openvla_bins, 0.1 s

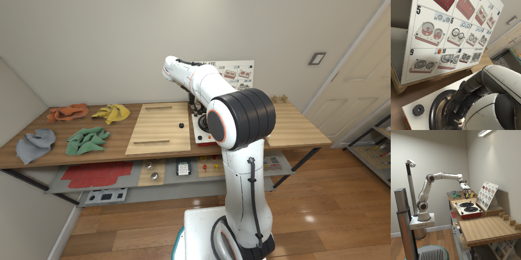R 26 -119 774, 7 77 63, 82 -40 40, 24, tips 22 44 176, 34 90 178, 9 90 177, -14 60 80, -31 59 72. Base. Head -5 45. Camera 621, 0 -71 -71

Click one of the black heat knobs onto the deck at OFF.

143 137 119 129 139 138 18 128 128 128 128 128 128 128 128 128 128 128 128 128 128 128 128 128 128 128 128
